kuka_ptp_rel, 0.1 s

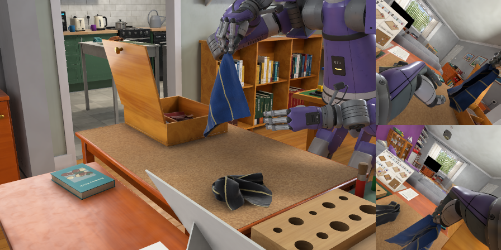R joints 84 31 -47 131 30 -100 54, 504 -60 1120, 34 6 -94, 93 16 34, 0, tips 15 38 125, 21 49 125, 3 48 125, -13 47 122. L joints 14 25 -7 114 81 -31 23, 457 78 940, 17 -96 -21, -98 -16 -7, 26, tips 15 -26 124, 21 -68 125, 4 -67 125, -13 -68 121. Torso joints 454. Base. Camera 1250 804 1239, -54 -79 -30, -82 57 -1

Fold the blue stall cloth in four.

R: PTP_REL {A1 0.11, A2 0.12, A3 0.23, A4 -0.09, A5 0.27, A6 0.03, A7 -0.16}
R: GRIP(0.2)
L: PTP_REL {A1 -0.50, A2 -2.00, A3 0.08, A4 -1.26, A5 3.63, A6 1.25, A7 -3.57}
L: GRIP(25.8)
